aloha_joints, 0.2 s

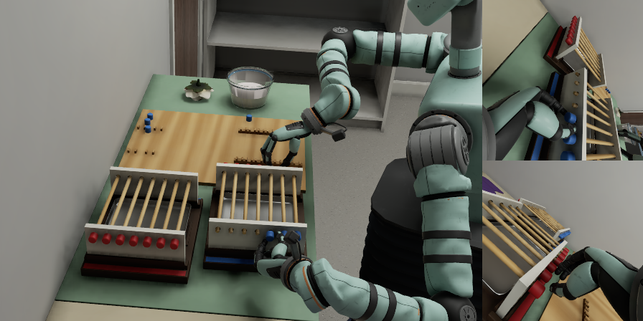R joints 100 14 -77 107 64 -94 125, 402 199 90, 13 26 -96, 87 43 24, 14, tips 13 26 105, 20 53 105, 6 53 105. L joints -15 34 55 113 139 -103 100, 314 443 85, 35 -94 0, -70 -26 67, 11, tips 13 -23 105, 13 -57 106, 5 -36 59. Torso joints 195. Base. Camera 4 1363 890, 32 -78 -54, -91 -41 4
[-0.265, 0.587, 0.957, 1.976, 2.429, -1.801, 1.749, 0.14, 0.013, -0.023, 0.105, 0.013, -0.057, 0.106, 0.005, -0.036, 0.059, 1.744, 0.247, -1.342, 1.876, 1.110, -1.633, 2.177, 0.18, 0.013, 0.026, 0.105, 0.020, 0.053, 0.105, 0.006, 0.053, 0.105, 0.195, 0.000, 0.000, 0.000]

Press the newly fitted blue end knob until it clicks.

[-0.276, 0.606, 0.970, 1.938, 2.460, -1.815, 1.728, 0.14, 0.013, -0.023, 0.105, 0.012, -0.056, 0.106, 0.005, -0.037, 0.062, 1.745, 0.247, -1.342, 1.876, 1.110, -1.634, 2.178, 0.18, 0.013, 0.026, 0.105, 0.020, 0.053, 0.105, 0.006, 0.053, 0.105, 0.195, 0.000, 0.000, 0.000]
